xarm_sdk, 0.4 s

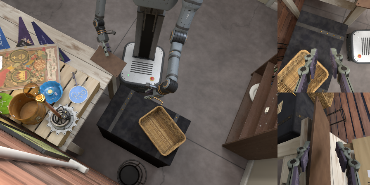R 248 -257 808, 81 45 -38, 52 -25 82, 51. L 558 60 950, 0 -47 -88, -100 0 0, 26. Camera 1056 -10 2359, -34 1 -94, -15 99 6
right.set_servo_cartesian([248.4, -256.6, 807.6, 114.7, -25.8, 107.6])
right.set_gripper_position(413)
left.set_servo_cartesian([558.4, 59.9, 950.1, 179.9, -27.9, -89.9])
left.set_gripper_position(208)

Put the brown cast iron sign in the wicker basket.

right.set_servo_cartesian([254.1, -258.3, 829.1, 114.3, -26.1, 107.7])
right.set_gripper_position(408)
left.set_servo_cartesian([558.7, 60.2, 949.9, 179.9, -27.9, -89.9])
